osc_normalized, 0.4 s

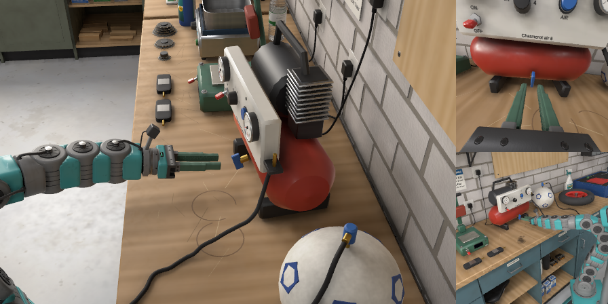R 517 -258 964, 76 -62 -16, -63 -78 1, 22. Camera -220 -921 1746, 61 51 -61, 64 -77 -1

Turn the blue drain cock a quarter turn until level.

[-0.003, -0.013, -0.006, 0.000, 0.000, 0.000, 0.44]
